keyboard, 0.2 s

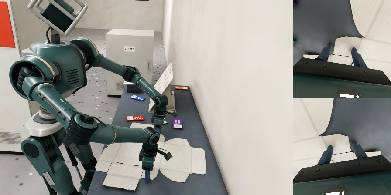R 38 736 828, 1 100 7, -19 7 -98, 59. L 96 738 1153, -2 100 -7, -19 -8 -98, 60. Base. Camera 753, 2 40 92, 100 -4 0

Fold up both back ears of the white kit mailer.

R> f5 w2 L> f5 s2
